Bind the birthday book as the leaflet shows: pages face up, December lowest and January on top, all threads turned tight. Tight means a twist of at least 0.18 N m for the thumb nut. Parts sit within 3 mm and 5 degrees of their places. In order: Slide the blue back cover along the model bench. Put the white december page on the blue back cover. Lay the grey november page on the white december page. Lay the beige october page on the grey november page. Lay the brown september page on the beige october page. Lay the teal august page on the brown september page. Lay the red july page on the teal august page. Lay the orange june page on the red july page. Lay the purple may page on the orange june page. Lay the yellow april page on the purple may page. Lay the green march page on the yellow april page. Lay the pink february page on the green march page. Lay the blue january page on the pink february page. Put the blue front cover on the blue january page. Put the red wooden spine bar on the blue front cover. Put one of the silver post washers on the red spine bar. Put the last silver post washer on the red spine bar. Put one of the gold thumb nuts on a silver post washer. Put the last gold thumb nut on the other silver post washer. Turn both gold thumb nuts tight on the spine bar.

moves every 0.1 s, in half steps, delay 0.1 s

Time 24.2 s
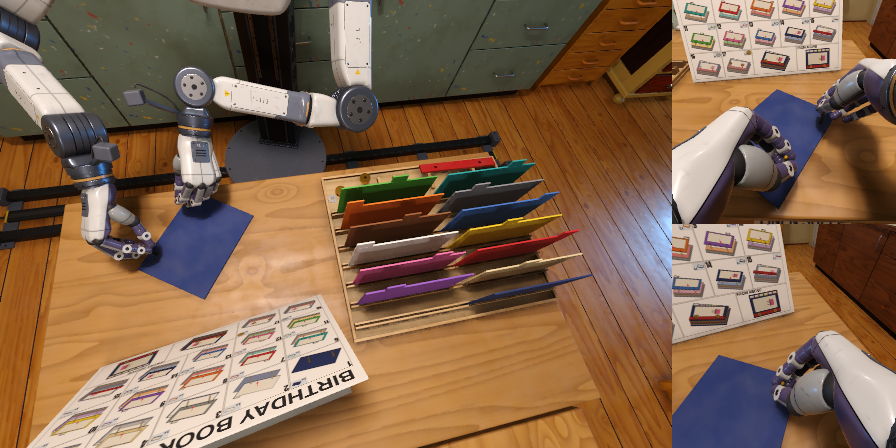C566 R418649301552583479462500408000t516540624i521551625m504554625r487548622l472550609e345610395 L429650329451583472450500587000t516459624i521447625m504446625r487451622l472448609e519632379

Rt500505498i500498499m500497499 Lt498497499i500501500m500501500
Rt500501500i499500500m500500499r500501500 Lt500499500i500499500m500500501
Rt500498500i500502500m500502500r500503500l500503500 Lt500502500i500498500m500498500r500498500l500498500
Rt500496500i500505500m500504500r500505500l499505500 Lt500504500i500496500m500495500r500495500l500495500
Rt500490500i500514501m500510500r500519502l499514500 Lt499511500i500489500m500489500r500484500l500485500
Rt499486500i500517500m500516499r500519501l500518500 Lt499513500i500487500m500487499l500488500
Ri500513500m500511500r500513499 Li500491500m500491500r500491499l500489500
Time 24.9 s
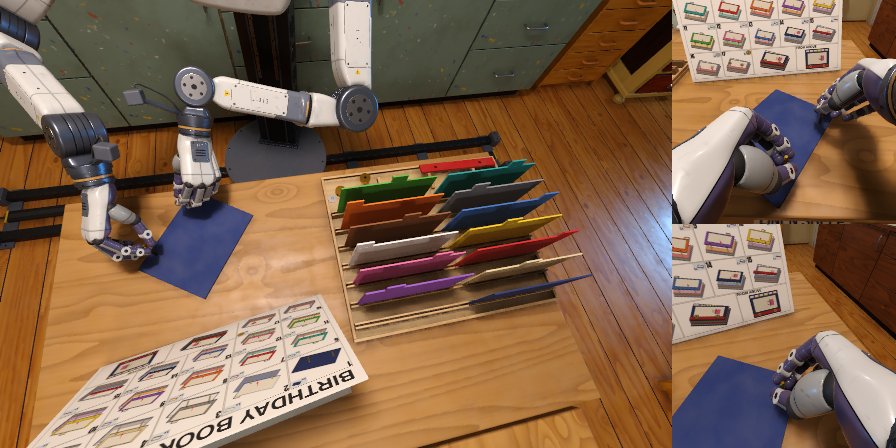C566 R418649301552583479462500408007t516535624i521557625m504559625r487555623l472556609e345610395 L429650329451583472450500587008t516464624i521441625m504440626r487445622l472442609e519632379

Rr500507498l500510500 Lm500496500r500494500l500494500
Rl500505500 Lr500496500
Lm500501500
Rl501501500
hold
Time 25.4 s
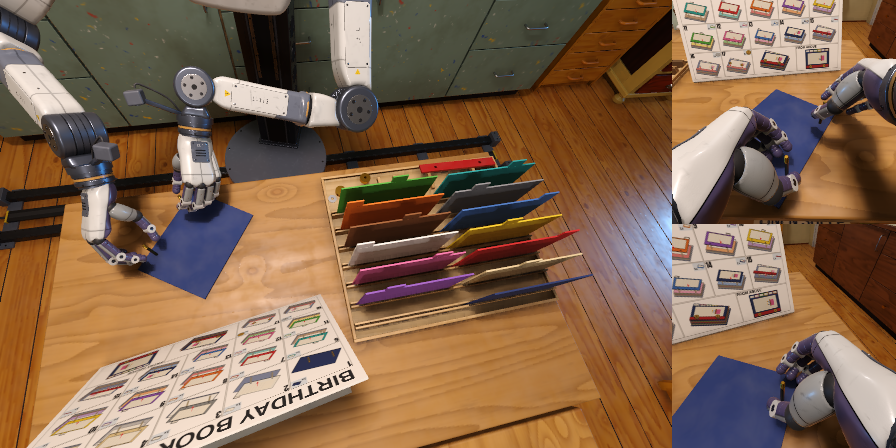C566 R418649301552583479462500408031t515524624i521570625m504570625r487571621l472573609e345610395 L429650329451583472450500587027t515474624i521432625m504433625r487432622l472430609e519632379

hold
R500494500 L500488500
R500484500 L500474500
R500466500 L500448500500500498500e492480479
R498454504 L502426500502502496500e487470469
R482446520508504499500 L506400495505506492500e482456457
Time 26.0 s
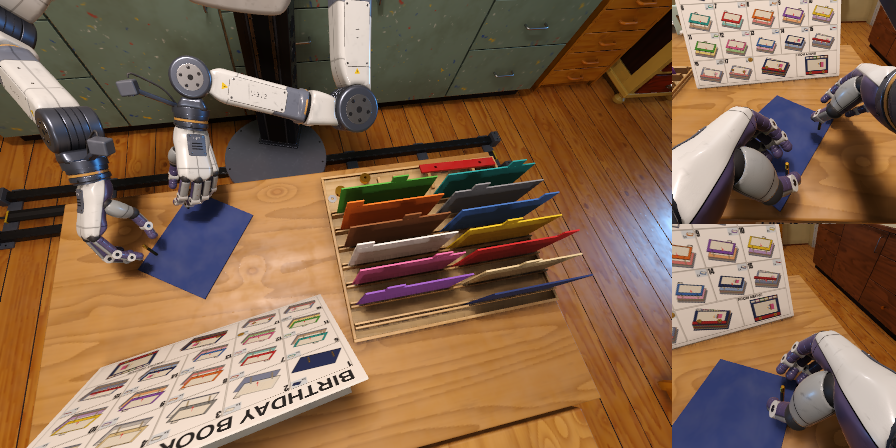C566 R418645301552583479462500408031t515524624i521570625m504570625r487571621l473573609e345609395 L429642329452583472450501587027t515474624i521432625m504433625r487432622l472430609e518630377

R463448539516510499500 L514386495507508489500e480448454
R445456557524514498500 L533382489507508487500e494440454
R434468570530516497500 L555392485507508485500e514440459
R430476576534518499500 L580416477507508485500e544448470
R435480578536520497500 L598438471507508485500e565458484
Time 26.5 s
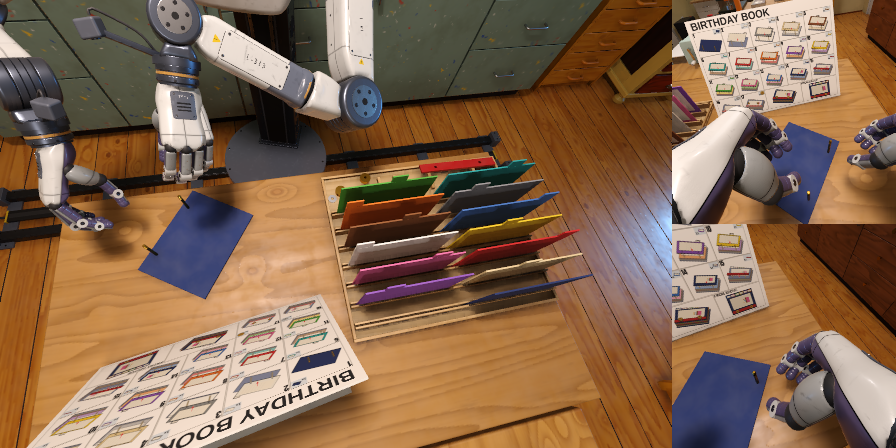C566 R406634314551585488452517414031t515524624i521570625m504570625r487571621l473573609e336601399 L438615327459589480456500590027t515474624i521432625m504433625r487432622l472430609e517617367

R456494574539520492500 L612456468507508485500e582466497
R480508568541520490500 L618468467507508485500e591468506
R507522554537516489500 L620480467505510486500e608458515
R523528536529514489500 L619488465505508486500e612452522
R526526522521510490500 L621492465505508486500e603458531
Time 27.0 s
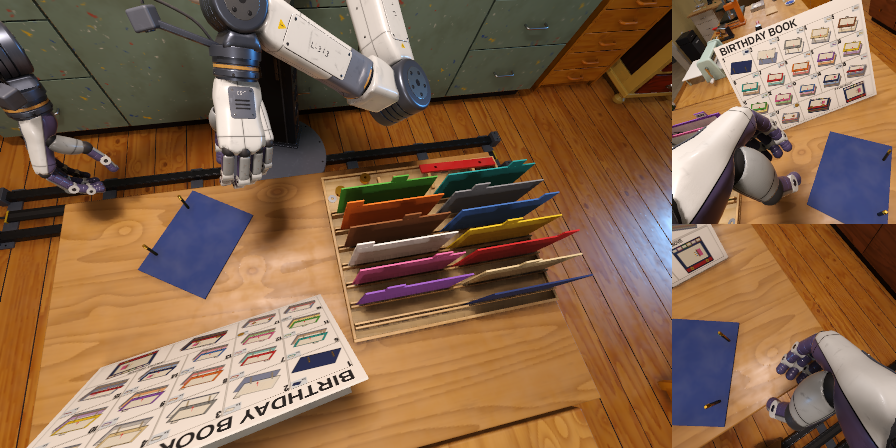C566 R400635331557582506442545432031t515524624i521570625m504570625r487571621l473573609e330597405 L467606319469594487464501593027t515474624i521432625m504433625r487432622l472430609e538607366

R517516513513506493500 L620498467507508485500e590472538
R507508505 L618500467505508486500e580476543
L618502467505508486500
L620506467505508486500
L620510467505508486500
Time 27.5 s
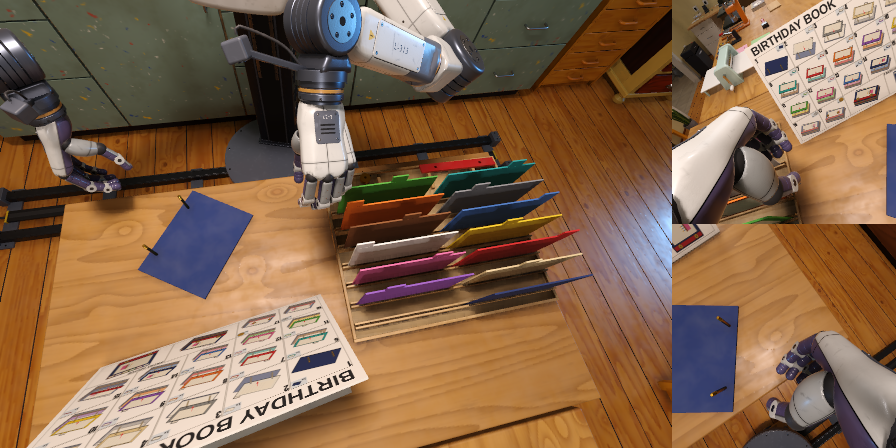C566 R403637334561579510441553439031t515524624i521570625m504570625r487571621l473573609e331599404 L499606311481598494470500596027t515474624i521432625m504433625r487432622l472430609e561599376

L618512467503508484500
L620514467503508484500
L618520467503508484500
L614526470503508486500
L596532473503506488500
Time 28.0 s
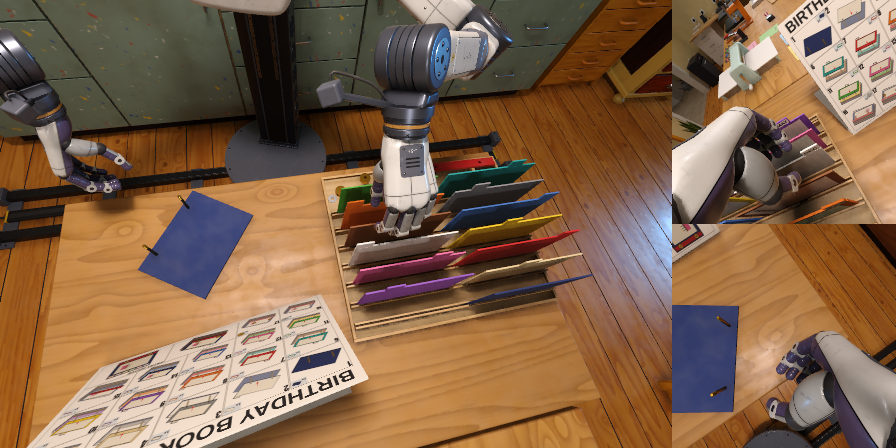C566 R403637334561579510441553439031t515524624i521570625m504570625r487571621l473573609e331599404 L529610304494600499478500597027t515474624i521432625m504433625r487432622l472430609e574594388

L576536479501504492500
L543534488499502494500
L522528496
L506516499
L500506500500500500500
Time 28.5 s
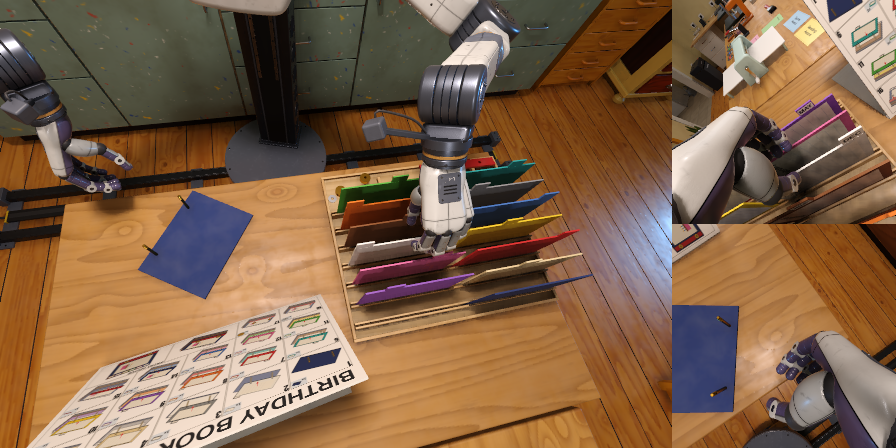C566 R403637333561579510441553439031t515524624i521570625m504570625r487571621l473573609e331599404 L544618300500600500481500598027t515474624i521432625m504433625r487432622l472430609e578593394

hold
hold
hold
L500520500t500496500i500504500m500505500r500505500l500505500
L500542502
L500558504t500496500i500504500m500505500r500505500
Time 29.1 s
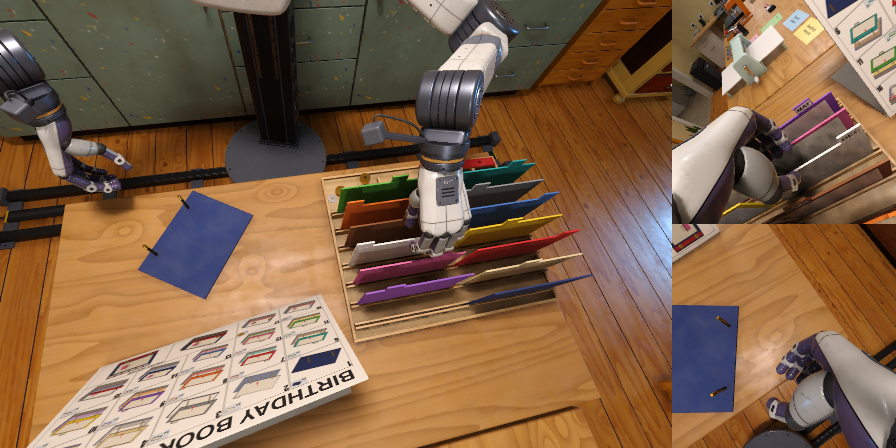C566 R403637333561579510441553439031t515524624i521570625m504570625r487571621l473573609e331599404 L543621300500600500481500598023t515472624i521434625m504435625r487434622l472433609e579594394

L498556502t500499500i500501500m501500500
L498542502t500494498i500503499m500502499
L500522500t500498500i500502500m500501500
L500508500t500493498i500504499m500503499
Lt501485495i500508497m500505498
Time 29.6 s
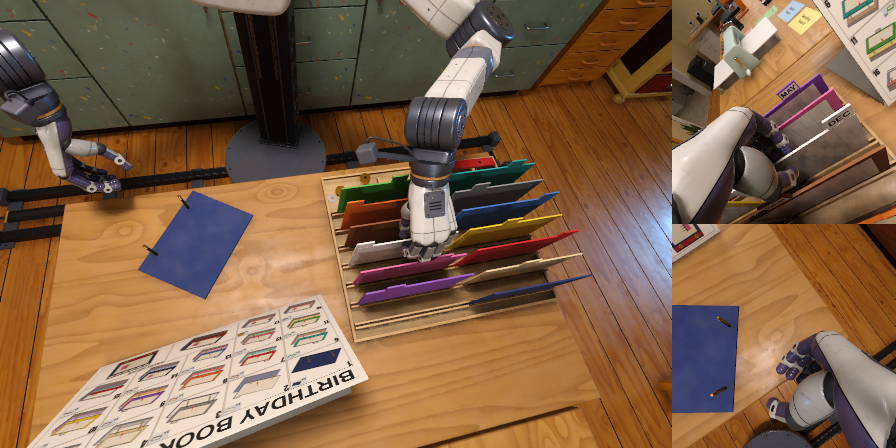C566 R403637333561579510441553439031t515524624i521570625m504570625r487571621l473573609e331599404 L543631301500600500481500598013t515467623i521438625m504439625r487438622l472435609e579597397

Lt502477491i500512496m500507498
Lt502484493i500508497m500504498
Lt501496499i500504499m500502500r500507500l501507500
Lt502487497i499511495m501510494r500506500l501505500
Lt502487497r500506500
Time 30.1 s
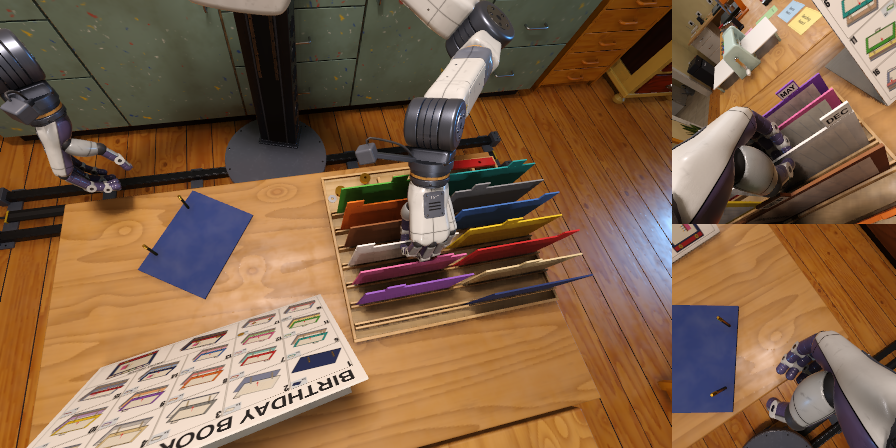C566 R403637333560579510441553439031t515524624i521570625m504570625r487571621l473573609e331599404 L543631301500600500481500598000t516457621i521443623m504443624r487441622l472439609e579597397

Lm501509495r500501499
Lt502486495i500509496
hold
Lr501500499
hold
hold
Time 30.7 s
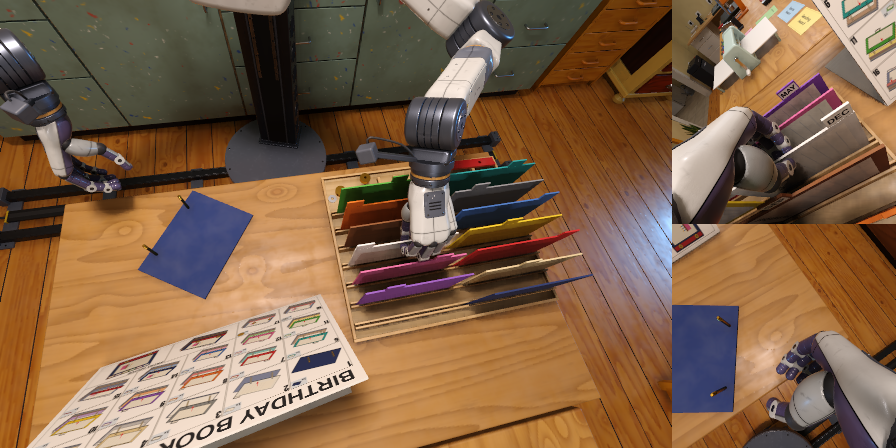C566 R403637334560579510441553439031t515524624i521570625m504570625r487571621l473573609e331599404 L543631301500600500481500598000t517457622i522444623m505444623r488442621l473440609e579597397

Lr499500501
hold
Lr499501501
hold
L500502500
Lr501500499
L500492500
L500478500
L500448500
L500416500
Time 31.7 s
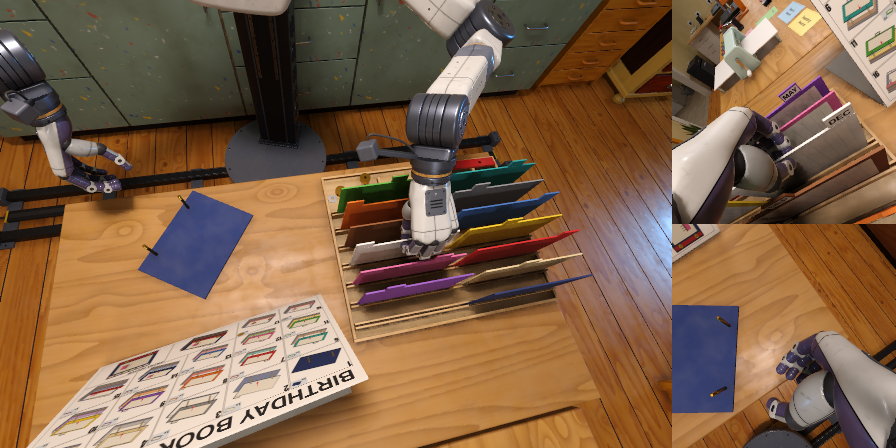C566 R403638333560579510441553439031t515524624i521570625m504570625r487571621l473573609e331599404 L543628301500600500481500598000t517457622i522444623m505444623r488442621l473440609e579597396

L500388500
L500372500
L490368501
L476374500502498500500
L440406503504490502500
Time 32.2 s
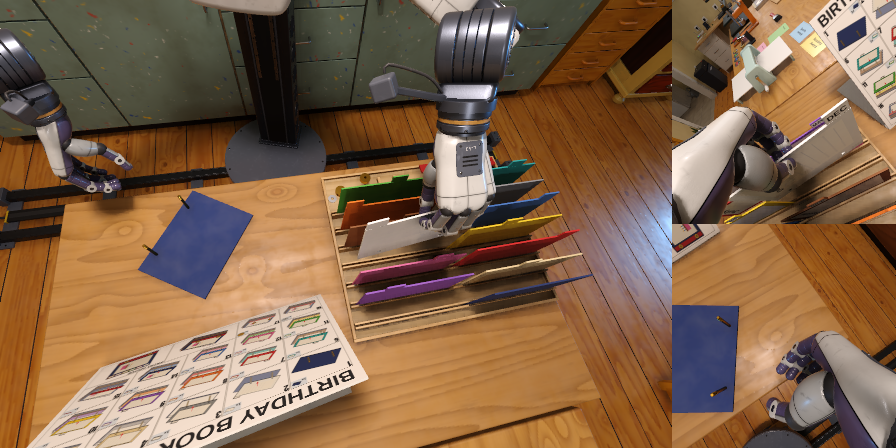C566 R403637333560579510441553439031t515524624i521570625m504570625r487571621l473573609e331599404 L542599301500600500480500598000t517457622i522443623m505444623r488442621l473440609e577590389

L404448505508484501500
L380486505512476505500e429486428
L376504503517470507500e430468432
R500500500 L382514502521466510500e435458442
L388518504521466512500e437454449
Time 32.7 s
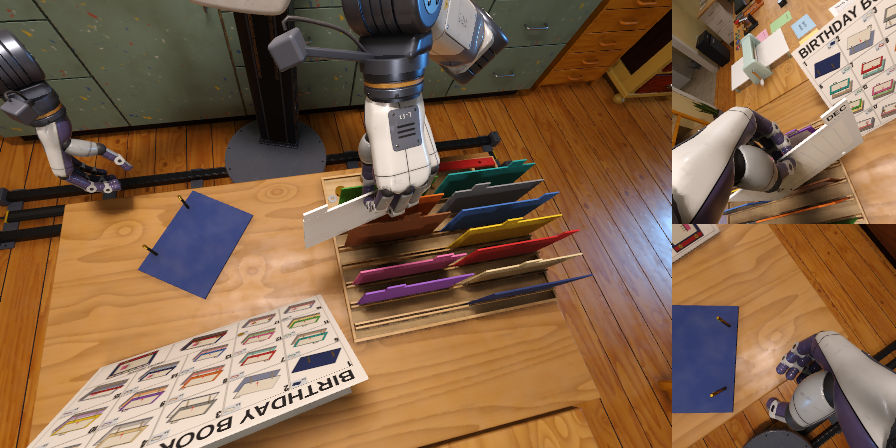C566 R403638333560579510441553439031t515524624i521570625m504570625r487571621l473573609e331599404 L516590302495599509462490592000t517457622i522443623m505444623r488442621l473440609e562584372

L388522504524468516500e436458456
L390528504524470518500e441458463
L392532504524470522500e443464469
L394536503524472526500e445470473
L396540503525474530500e454478478
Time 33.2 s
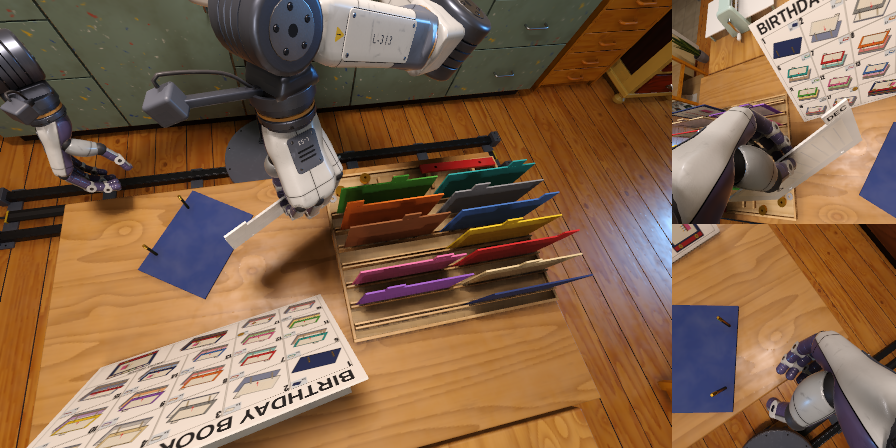C566 R403637333560579510441553439031t515524624i521570625m504570625r487571621l473573609e331599404 L487596303475593525442465574000t517457623i522443623m505444623r488442621l473440609e546573361

L398546505525476532500e458490482
L402554505523478536500e463520487
L406564504524478540500e467548491
L416578503524480542500
L428590502522482546500
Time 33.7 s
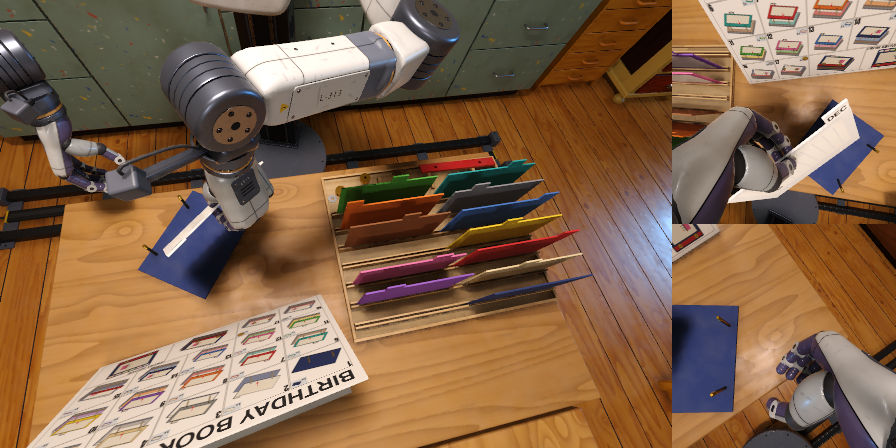C566 R403637333560579510441553439031t515524624i521570625m504570625r487571621l473573609e331599404 L460609305442574535445433551000t517457623i522443623m505445623r488442621l473440609e535574356

L446598503521484550500
L464600501521484552500
L482590500519486551500
L494578501516488547500
L500556500511490537500
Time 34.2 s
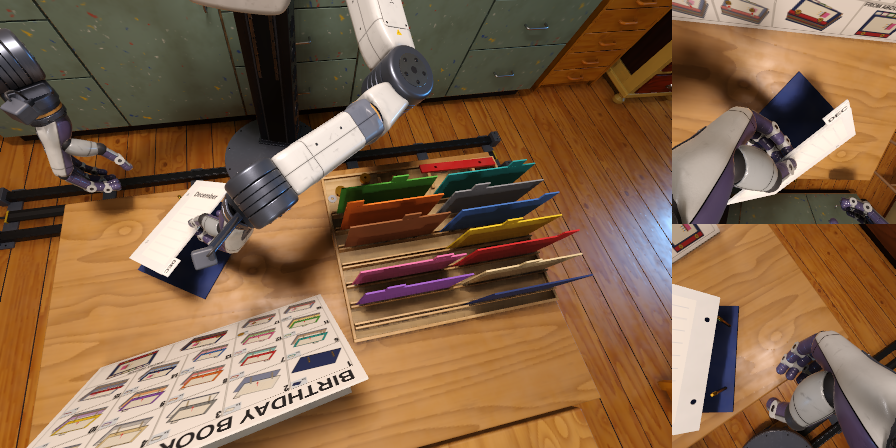C566 R403637333560579510441553439031t515524624i521570625m504570625r487571621l473573609e331599404 L448631305414536536475408530000t517457623i522443623m505445623r488442621l473440609e534597361

L504538500506494526500
L502520500503496514500
hold
hold
hold
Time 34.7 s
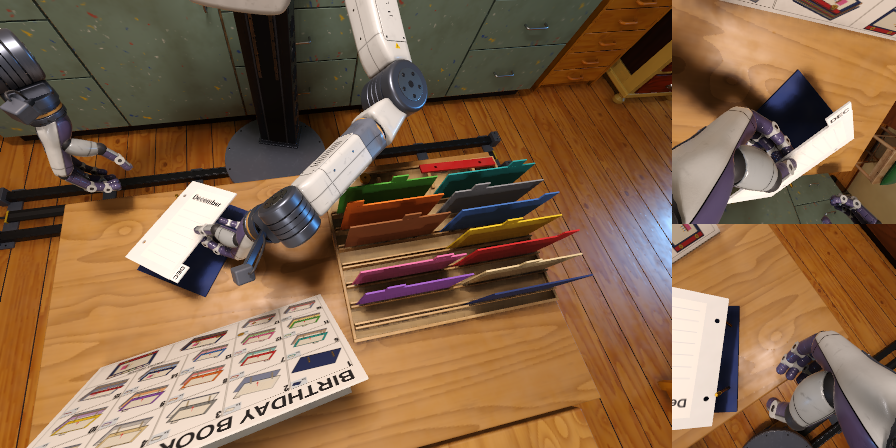C566 R403637333560579510441553439031t515524624i521570625m504570625r487571621l473573609e331599404 L448638305408520533488404525000t517457623i522443623m505445622r488442621l473440609e536607365

L500492502
L500482502
L500476500
L498478500
L498486500
L500494500
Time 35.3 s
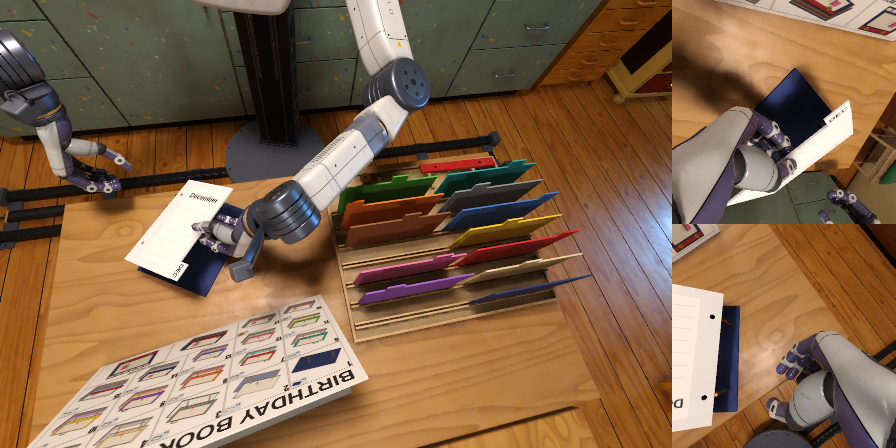C566 R403637333560579510441553439031t515524624i521570625m504570625r487571621l473573609e331599404 L448634305408520533488404525000t517457623i522443623m505445622r488442621l473440609e537605365

hold
hold
hold
L500506500503500506500
L500514500507498511500
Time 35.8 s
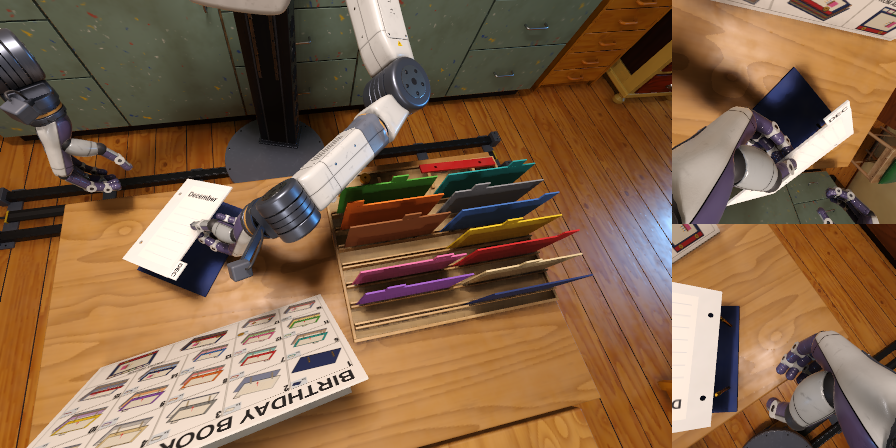C566 R403637333560579510441553439031t515524624i521570625m504570625r487571621l473573609e331599404 L448633305408520533488404525000t517457623i522443623m505445622r488442621l473440609e537605365

L500524502514496519500
L498530504516494525500
L498538504518494526500
L500538504516494525500
L500534502510496517500
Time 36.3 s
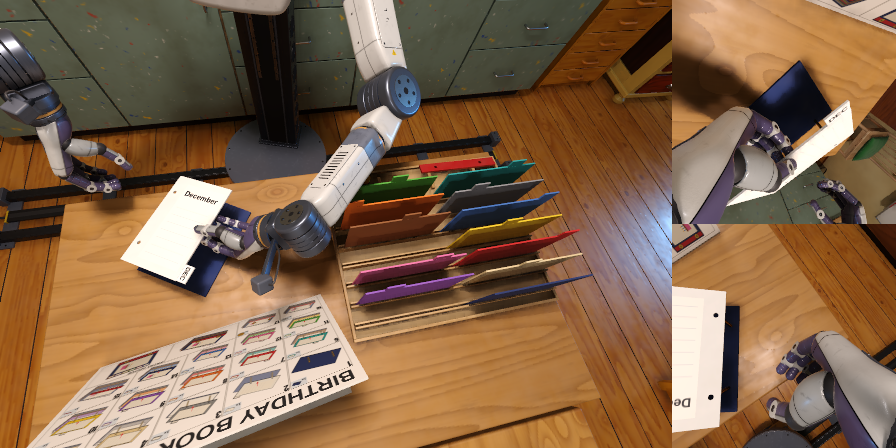C566 R403637333560579510441553439031t515524624i521570625m504570625r487571621l473573609e331599404 L448639306405498531506401512000t517457623i522443623m505445622r488442621l473440609e535612368

L500528502
L504536502504500500500
L504534500
L504530502
hold
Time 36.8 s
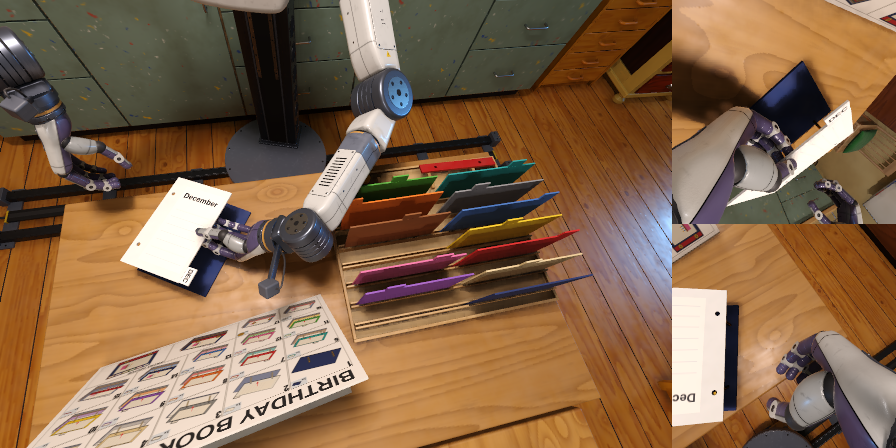C566 R403637334561579510441553438031t515524624i521570625m504570625r487571621l473573609e331599404 L447642306405493530511401512000t517457623i522443623m505445622r488442621l473440609e532615369

hold
hold
L504524502508500501500
L506526503
L506534503508500501500
L506538501
